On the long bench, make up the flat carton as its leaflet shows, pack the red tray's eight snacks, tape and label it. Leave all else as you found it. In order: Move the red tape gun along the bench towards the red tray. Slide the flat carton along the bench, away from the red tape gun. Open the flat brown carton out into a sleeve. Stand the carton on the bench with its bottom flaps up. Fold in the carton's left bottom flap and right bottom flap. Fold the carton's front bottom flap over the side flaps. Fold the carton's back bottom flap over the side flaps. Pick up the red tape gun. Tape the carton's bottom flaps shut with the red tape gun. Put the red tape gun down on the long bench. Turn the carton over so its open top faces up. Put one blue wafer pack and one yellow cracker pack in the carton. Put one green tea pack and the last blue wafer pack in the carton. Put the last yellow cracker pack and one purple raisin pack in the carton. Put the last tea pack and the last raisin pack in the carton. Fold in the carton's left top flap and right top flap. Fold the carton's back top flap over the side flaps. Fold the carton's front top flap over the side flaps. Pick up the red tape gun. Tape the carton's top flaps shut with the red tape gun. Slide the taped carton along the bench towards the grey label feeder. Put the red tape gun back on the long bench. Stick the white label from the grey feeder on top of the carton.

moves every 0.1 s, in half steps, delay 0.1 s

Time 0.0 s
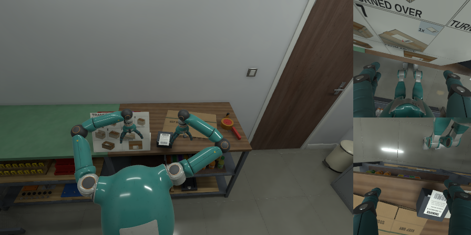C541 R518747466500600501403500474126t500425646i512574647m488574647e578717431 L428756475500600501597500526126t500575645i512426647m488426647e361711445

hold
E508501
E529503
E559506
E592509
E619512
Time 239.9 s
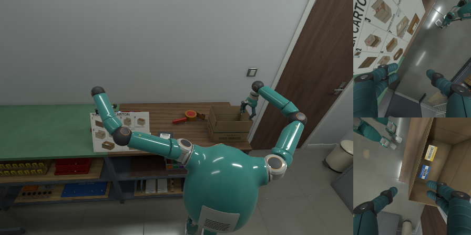C541 R635714502500600500464500593060t500461646i512538646m488538646e677673444 L398707461500600500550500413058t500538646i512463646m488463646e441672403

B479534466
B478535465
B477537463
B477538462
B476539462
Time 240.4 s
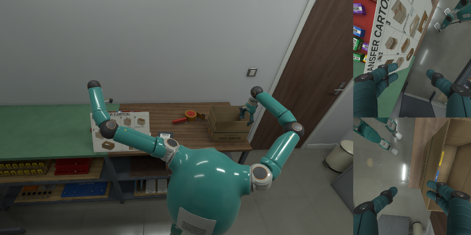C541 R627714485500600500477500597060t500461646i512538646m488538646e662673423 L387707477500600500538500407058t500538646i512463646m488463646e423672413

B475540461
B476540460
B476540460
B476539461
B476539461
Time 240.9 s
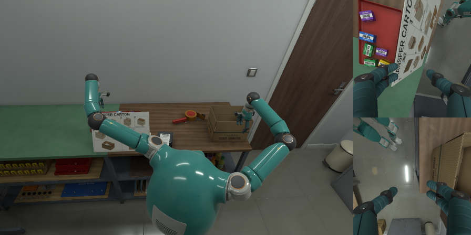C541 R616714469500600500492500600060t500461646i512538646m488538646e641673401 L378707496500600500523500403058t500538646i512463646m488463646e403672428

B476539461
B476538462
B477537464
B478536465
B479534466
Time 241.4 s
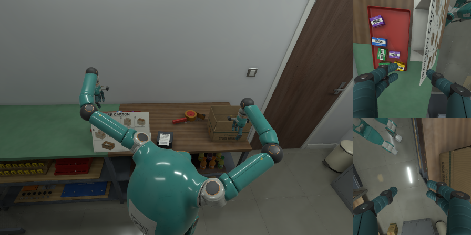C541 R603714454500600500507500600060t500461646i512538646m488538646e618673384 L371707516500600500509500400058t500538646i512463646m488463646e386672445

B480533467
B481531469
B481529470
B482527472
B484525475
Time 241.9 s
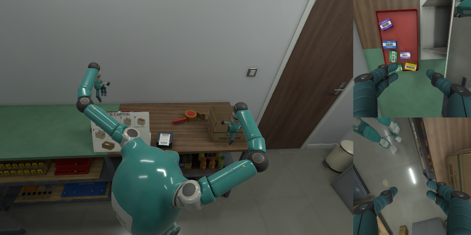C541 R591714443500600500519500598060t500461646i512538646m488538646e596673371 L369707534500600500497500400058t500538646i512463646m488463646e375672462

B486523478
B487521480
B489518482
B491515485
B492512487
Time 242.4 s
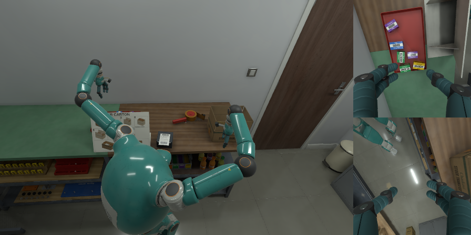C541 R582714437500600500527500596060t500461646i512538646m488538646e581673365 L368707545500600500489500401058t500538646i512463646m488463646e368672474

B493509490
B495506493
B498504496
hold
hold
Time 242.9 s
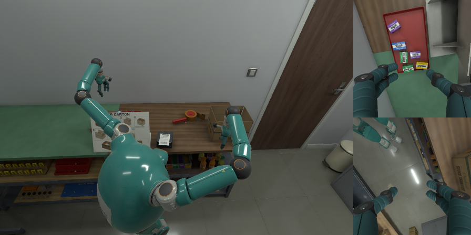C541 R579714435500600500530500596060t500461646i512538646m488538646e575673362 L368707549500600500486500401058t500538646i512463646m488463646e365672478

hold
hold
hold
hold
hold
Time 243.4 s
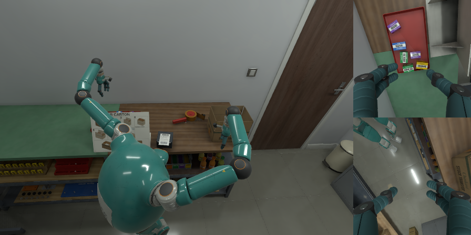C541 R579714435500600500530500596060t500461646i512538646m488538646e575673363 L368707549500600500486500401058t500538646i512463646m488463646e366672478

hold
hold
L495524506t500501500i500498500m500498500
L491550513
L489568518
L487578521
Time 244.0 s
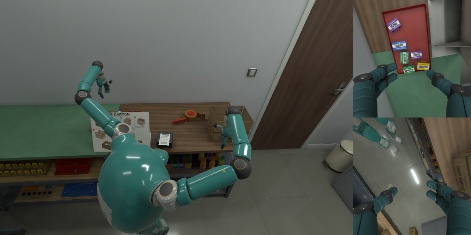C541 R579714435500600500530500596060t500461646i512538646m488538646e575673363 L367714551500600500486500401060t500539646i512462646m488462646e365673478

L486592523500498500500
L485600526
L485600526
L485594526
L486584523
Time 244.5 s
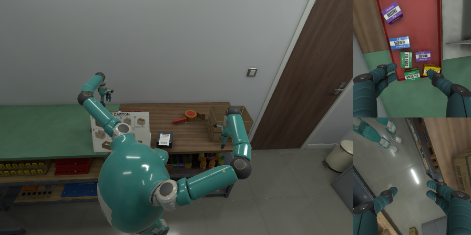C541 R579714435500600500530500596060t500461646i512538646m488538646e575673362 L363741558500600499487499401061t500539646i512461646m488461646e366677483

L489576518
L490566516
L490556516502498499500
L491546513
L494536508
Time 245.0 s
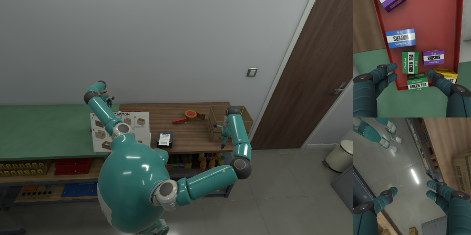C541 R579714435500600500530500596060t500461646i512538646m488538646e575673362 L360759563500600500488500401061t500539646i512461646m488461646e372681491

L497522505
hold
hold
hold
L496518501
L494538502498498501500
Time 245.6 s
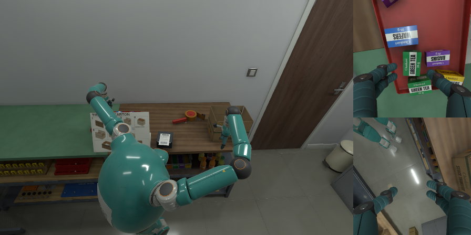C541 R579714435500600500530500596060t500461646i512538646m488538646e575673362 L360763564500600500488500401061t500539646i512461646m488461646e374682494

L496548501
L496552501501498502500
L498550501
L500544500
L500532500
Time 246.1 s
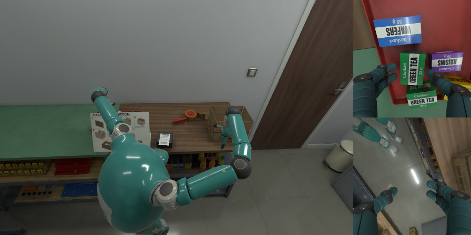C541 R579714435500600500530500596060t500461646i512538646m488538646e575673363 L359776564499600500489500401061t500539646i512461646m488461646e380686500

L500524500
hold
L500504500
hold
hold
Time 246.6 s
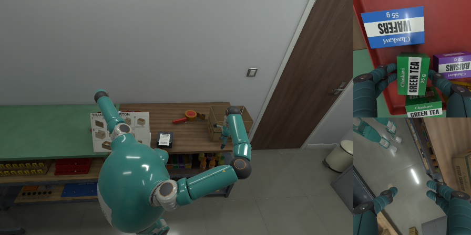C541 R579714435500600500530500596060t500461646i512538646m488538646e575673363 L359781564499600500489500401061t500539646i512461646m488461646e382688503

Lt500496500i500504501m500504501
Lt500495500i500505500m500505500
Lt500495500i500505500m500505500
Lt500495500i500505500m500505500
Lt500495500i500505500m500505500
Lt500499500i500505500m500501500
Lt500496499i500502500m500502500
Lt500491498i500505499m500505499
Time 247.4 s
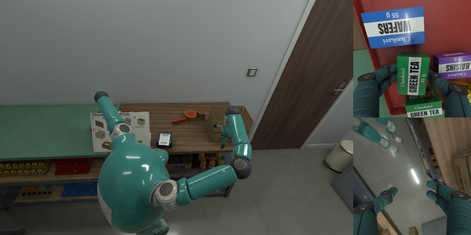C541 R579714435500600500530500596060t500461646i512538646m488538646e575673363 L359781564499600500489500401049t500534646i512468647m488467647e382688503

R503500497 L499496498t500487497i500507498m500508498
R517500480 L500472500t500489497i500508498
R533500458 L502442499t500489497i500509498m500509498
R548502439 L504414499500502500500t500489498m500509499
R557502426 L507396496500504500500e467466462
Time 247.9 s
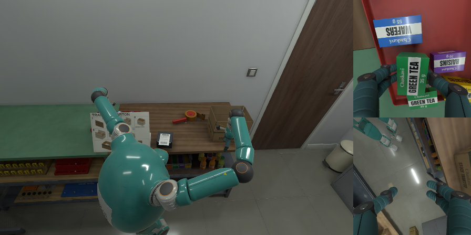C541 R584714429500600500530500596060t500461646i512538646m488538646e576673358 L359773564499600500489500401047t500532645i512468646m488468646e379685499

R567502417 L513384494500508500500e471466461
R572502413 L521376494500514500500e474472462
R573502411 L527374492499516498500
R573500409e495502435 L528376489499518498500
R574502408e493502442 L536380487500518500500
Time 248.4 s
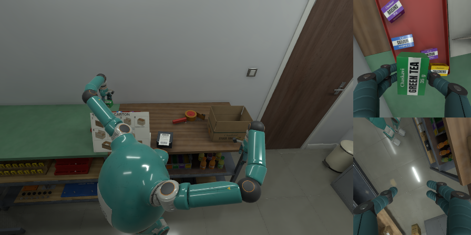C541 R603715405500600500530500596060t500461646i512538646m488538646e578676340 L363740562500600500478500402047t500532645i512468646m488468646e371677488

R574502408501500498500e495508449 L547386484500518500500
R573504411e495510457 L570406475498518499500
R573502411e494504466 L592428466498518499500
R573504411e495504476 L607456459500514500500
R569502416e498504486 L614480455500512500500
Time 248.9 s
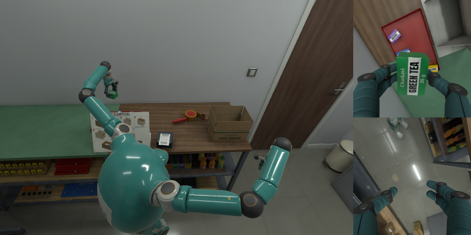C541 R624715380500600500530500596060t500461646i512538646m488538646e576678327 L381714555499600500462500407047t500532645i512468646m488468646e369672484

R563500424e498502494 L620490453498512499500
R555504433 L620494453498512499500
R549500441 L620492453499512498500
R541502450 L619492451499512496500
R533502458 L619494451497512497500
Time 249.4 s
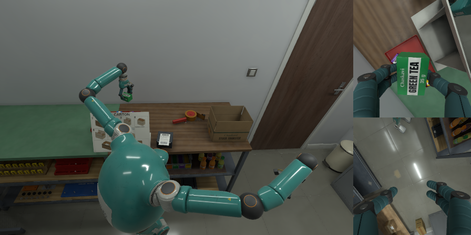C541 R639716360500600500530500596060t500461646i512538646m488538646e576679326 L414710542499600501452500412047t500532645i512468646m488468646e370672484

R526500469 L620494453498512499500
R516500483 L620492453499510498500
L618492454499510498500
L617492452500512500500
L617490452498512501500e588520563
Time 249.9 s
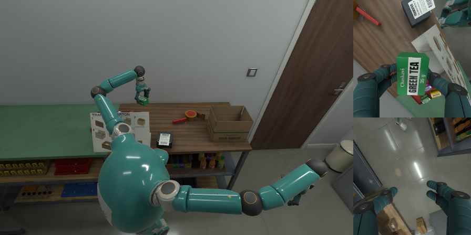C541 R644716354500600500529500596060t500461646i512538646m488538646e577679329 L447708528499600501443500418047t500532645i512468646m488468646e382675498

L620490453498512499500
L620490453499512498500
L617492452499510498500e607498534
R500500500 L617492452500510500500e606476518
L617492452500512500500e601460503
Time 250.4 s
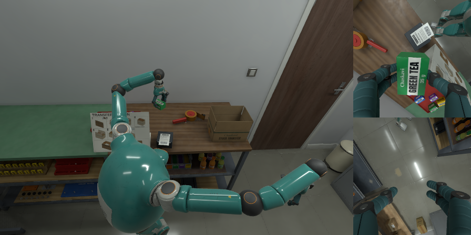C541 R644716355500600500530500596060t500461646i512538646m488538646e577679329 L480705515500600500434500425047t500532645i512468646m488468646e409679512

L617494452500512500500e605464495
L615490452499510498500e602464486
L612492455499510498500e605474481
L602492458499510498500e598484478
L591494464499510498500e586480472
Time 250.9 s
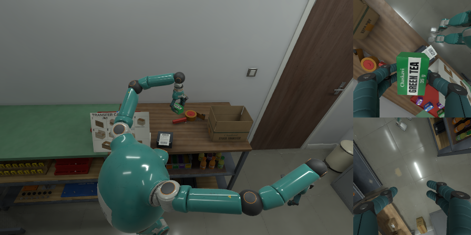C541 R644716355500600500530500596060t500461646i512538646m488538646e577679329 L512703502499600500427499432047t500532645i512468646m488468646e439669510

L580494467501508498500e574476467
L568492471501506498500
L554496477500506500500
L543498483500504500500
L524498491
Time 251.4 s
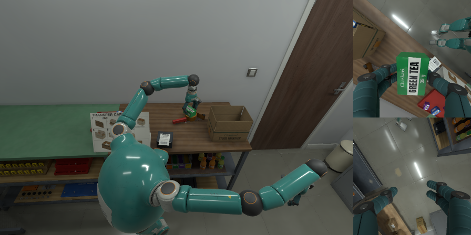C541 R644716354500600500530500596060t500461646i512538646m488538646e577679329 L531702494499600500422499437047t500532645i512468646m488468646e460665502

hold
hold
hold
hold
L501500502500502500500
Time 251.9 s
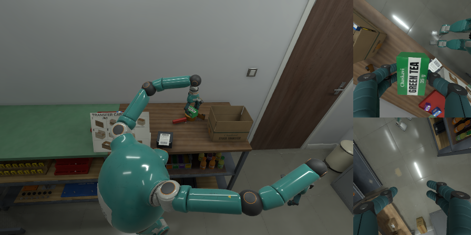C541 R644716355500600500530500596060t500461646i512538646m488538646e577679329 L533701493500600500422500437047t500532645i512468646m488468646e462665500

hold
R502500499
hold
hold
hold
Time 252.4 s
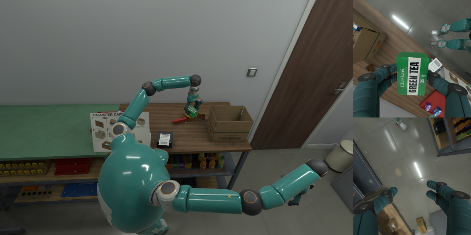C541 R644716355500600500530500596060t500461646i512538646m488538646e577679329 L533701493500600500422500438047t500532645i512468646m488468646e462665500

B500500502
B499501509
B498503518
L498500501 B497504528
B496505538
B495506546
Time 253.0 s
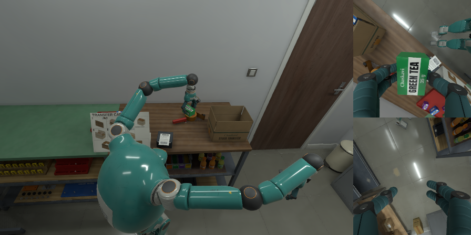C541 R644716364500600500525500597060t500461646i512538646m488538646e579679336 L526702497499600500425500434047t500532645i512468646m488468646e455665501

B495507553
B494508560
B493508566
B493509571
B492510575
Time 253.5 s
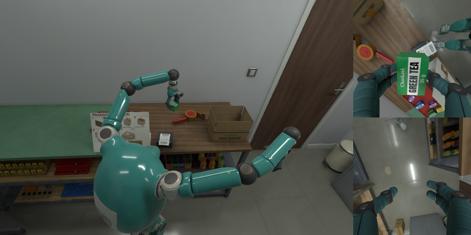C541 R640716405500600500503500600060t500461646i512538646m488538646e582679363 L496702510500600500441500419047t500532645i512468646m488468646e426665498

B492510578
B492510579
R500500500 B491510579
B491510577
B492510576
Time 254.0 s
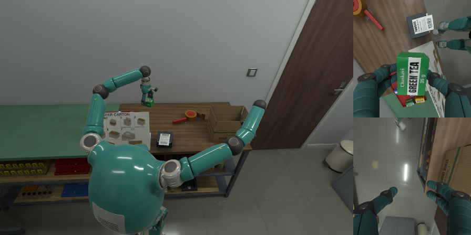C541 R619716459500600500474500596060t500461646i512538646m488538646e576679402 L451702516500600500467500406047t500532645i512468646m488468646e387665484

B493509571
B493508567
B494508562
B494507555
B495506547
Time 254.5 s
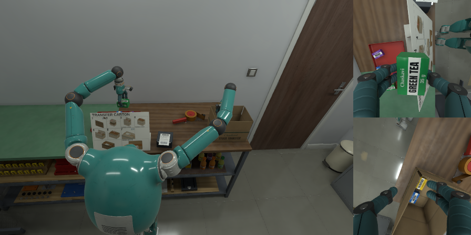C541 R587716500500600500449500586060t500461646i512538646m488538646e561679434 L410702510500600500494500400047t500532645i512468646m488468646e357666462

B496505539
B497504530
B498503521
B499501511
B500501505
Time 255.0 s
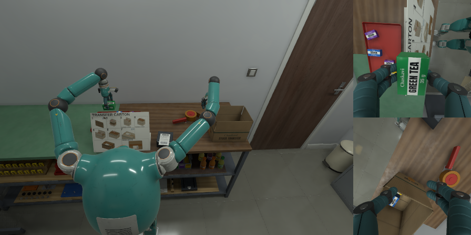C541 R567716518500600500437500578060t500461646i512538646m488538646e551679448 L390702503500600500508500400047t500532645i512468646m488468646e344665448

B501501508
B502502517
B503504527
B504505537
B504506546
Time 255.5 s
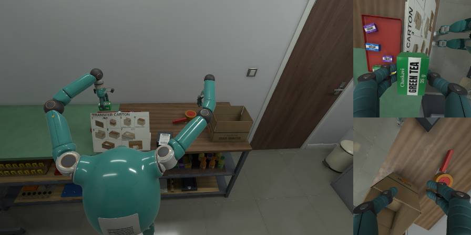C541 R559716525500600500433500574060t500461646i512538646m488538646e546679455 L383701501500600500513500401047t500532645i512468646m488468646e340665444

B505507554
B506509559
B506510566
B507510571
B507510574
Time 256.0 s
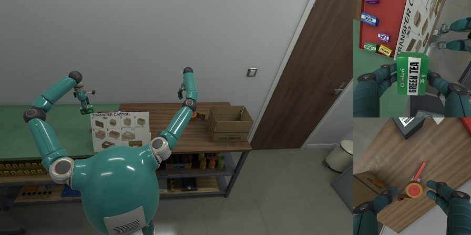C541 R521716550500600500419500558060t500461646i512538646m488538646e523679479 L354701489500600500534500406047t500532645i512468646m488468646e324665424

B507510577
B507511578
B507511579
B507511578
B507510576
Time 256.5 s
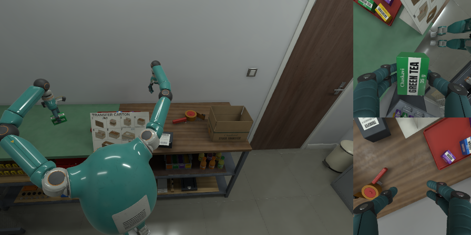C541 R461716570500600500405500532060t500461646i512538646m488538646e484679503 L320702462500600500560500420047t500532645i512468646m488468646e311665392

B507510571
B507509567
B506509562
B505508555
B504506547
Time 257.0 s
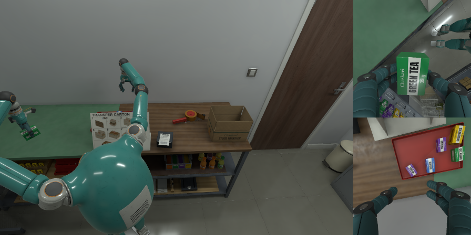C541 R403716572500600500400500505060t500461646i512538646m488538646e444679514 L296702431500600500579500439047t500532645i512468646m488468646e307665360

B504505539
Li500509499m500510498 B503504530
B502503520
B501501510
hold
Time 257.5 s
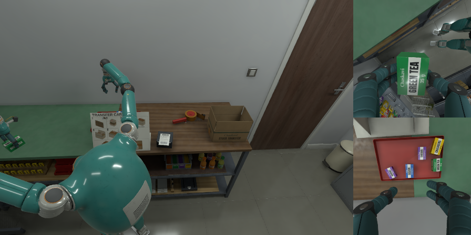C541 R375716567500600500400500492060t500461646i512538646m488538646e423679515 L288702412500600500587500451047t500532645i512468647m488468646e308665344

hold
hold
hold
hold
R502526500
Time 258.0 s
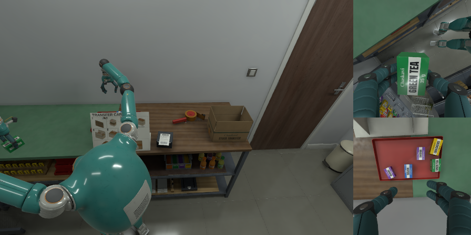C541 R374716567500600500400500491060t500461646i512538646m488538646e423679515 L288702412500600500587500451047t500532645i512468647m488468646e308665344

R506554503
R510576505500502500500
R510588505
R510596505500502500500
R512600505
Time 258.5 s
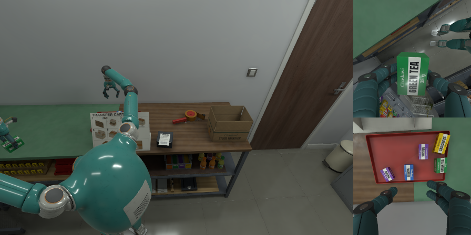C541 R375732568500600500400500492060t500461646i512538646m488538646e429686518 L288702412500600500587500451047t500532645i512468647m488468646e308665344

R510596505500502502500e517528508
R508586505
R508574505500502500500
R508566503
R506552503
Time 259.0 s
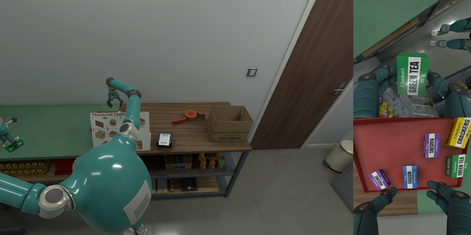C541 R378757569500600500400500493060t500461646i512538646m488538646e433694519 L288701412500600500587500451047t500532645i512468647m488468646e308665344

R504542502
R502522502
hold
R500500500
hold
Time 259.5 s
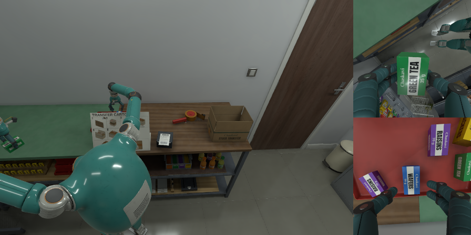C541 R379766570500600500400500493060t500461646i512538646m488538646e433698520 L288701412500600500587500451047t500532645i512468647m488468646e308665344

hold
hold
hold
R502498500
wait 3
R500518498500502500500
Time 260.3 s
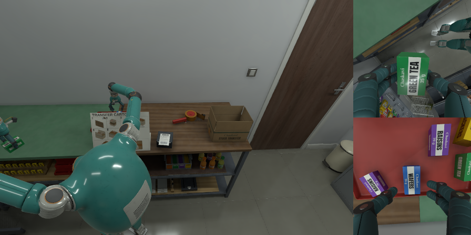C541 R379766570500600500400500493060t500461646i512538646m488538646e434698520 L288702412500600500587500451047t500532645i512468647m488468646e308665344

R502536498500504500500
R502548498
R500550500
R500546500
R500538500
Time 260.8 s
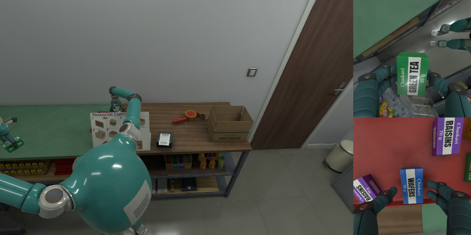C541 R379776570500600500400500495060t500461646i512538646m488538646e433702520 L288702412500600500587500451047t500532645i512468647m488468646e308665344

R500530500
R500522500
R500512500500502500500
hold
hold
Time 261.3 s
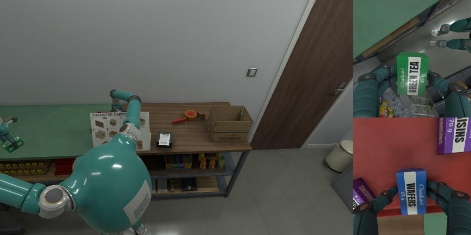C541 R379783570500600500400500496060t500461646i512538646m488538646e432706520 L288702412500600500587500451047t500532645i512468647m488468646e308665344

Rt500504499i500496500m500496500
Rt500505499i500495500m500495500
Rt500505500i500495500
Rt500505500i500495500m500495500
Rt500504500i500495500m500495500
Rt500505500i500495500
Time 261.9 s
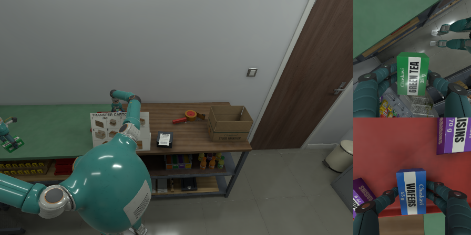C541 R379783570500600500400500496048t500467645i512532647m488532646e432706520 L288702412500600500587500451047t500532645i512468647m488468646e308665344

Rt500501500i500495500m500495500
Rt500502500i500498500m500499500
Rt500507499i500496499m500496499
Rt500511497i500493498m500494498
R500496500t500511497m500493498 L500502498
R500472500t500512497i500491498m500491498e506478499 L502514480500496500500
R500440500t500511498m500491499 L506528462500492500500
R500412496 L505536448500490500500
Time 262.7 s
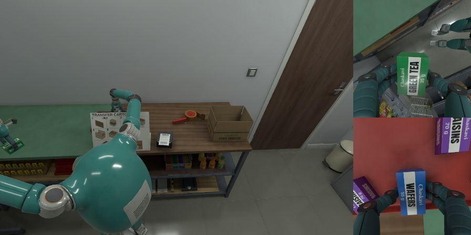C541 R379778570500600500400500496042t500470645i512529646m488529646e432704520 L288704409500600499588500453047t500532645i512468647m488468646e308666342

R497398494 L505538444500488500500
R495386491500504500500 L507538448500488500500
R493378489500506500500 L506536454500490498500
R491376487500508500500e497450492 L504528460500492498500
R490376483498508500500 L503522468500494500500
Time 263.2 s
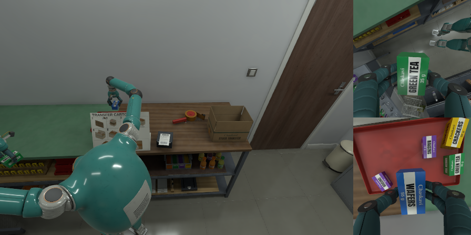C541 R378748568500600500400500499042t500470645i512529646m488529647e435692519 L290714395500600500593500462047t500532645i512468647m488468646e306670325

R486376479498510500500 L501512484500496500500
R479384470500510498500 L500504496
R465400448500510498500
R451422425500510500500
R443452406500508500500e485476493
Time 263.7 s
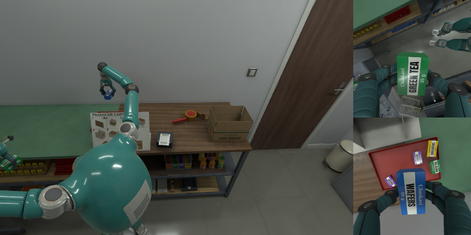C541 R371717557500600500400500509042t500470645i512529646m488529647e431681516 L290716392500600500593500465047t500532645i512468647m488468646e307672321

R435474396498508500500e481480492
R434486393498510500500
R432488393498510500500
R434488393498508500500
R434488393498508500500
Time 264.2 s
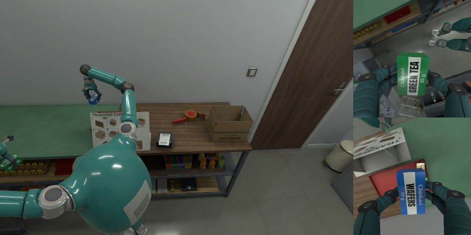C541 R353710529500600500402500518042t500470645i512529646m488529647e424676514 L290716392500600500593500464047t500532645i512468647m488468646e306672321

R434490393500510500500e440488480
R432488393500510500500e436482474
R432488393498508500500e431482467
R432490395498508500500
R433488397500508500500
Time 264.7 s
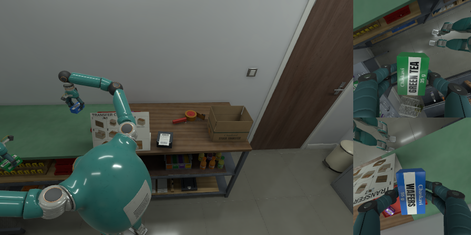C541 R334707499500600500403500526042t500470645i512529646m488529647e407673508 L290716392500600500593499464047t500532645i512468647m488468646e306672321

R437490398500508500500
R441490406498508500500
R446490417498508500500e443486446
R455492427500506500500e453486449
R462494438500504502500e460492454
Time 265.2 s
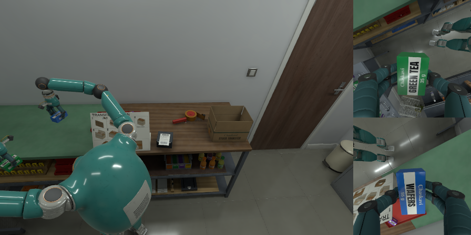C541 R318705473501600500406500533042t500470645i512529646m488529647e387670494 L290716392500600500593499464047t500532645i512468647m488468646e306672321

R468496451500504502500
R475494462500504500500
R488500479
hold
R500500502500500502500
